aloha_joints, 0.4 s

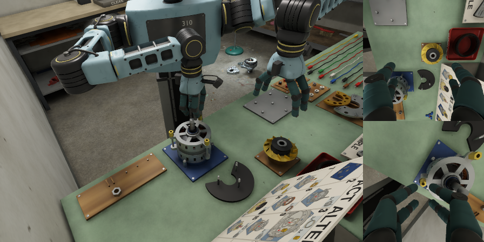R joints 90 16 -85 116 -88 95 -52, 318 18 142, 0 0 -100, 88 -47 0, 20, tips 19 -18 131, 19 18 131, -19 18 131, -19 -18 131. L joints 129 58 -116 113 -69 91 80, 423 241 220, 0 0 -100, 87 49 0, 108, tips 19 62 132, 19 -62 131, -19 -62 131, -19 63 131. Torso joints 697. Base. Camera 917 -51 611, -76 3 -65, 11 99 -9
[2.250, 1.021, -2.016, 1.978, -1.205, 1.580, 1.390, 0.97, 0.019, 0.062, 0.132, 0.019, -0.062, 0.131, -0.019, -0.062, 0.131, -0.019, 0.063, 0.131, 1.573, 0.283, -1.484, 2.029, -1.530, 1.650, -0.900, 0.18, 0.019, -0.018, 0.131, 0.019, 0.018, 0.131, -0.019, 0.018, 0.131, -0.019, -0.018, 0.131, 0.697, 0.000, 0.000, 0.000]

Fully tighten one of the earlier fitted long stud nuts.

[2.250, 1.021, -2.016, 1.978, -1.206, 1.580, 1.390, 0.97, 0.019, 0.062, 0.131, 0.019, -0.063, 0.131, -0.019, -0.063, 0.132, -0.019, 0.063, 0.132, 1.540, 0.288, -1.527, 2.033, -1.582, 1.616, -0.914, 0.06, 0.019, -0.011, 0.131, 0.019, 0.010, 0.131, -0.019, 0.012, 0.131, -0.019, -0.012, 0.131, 0.697, 0.000, 0.000, 0.000]
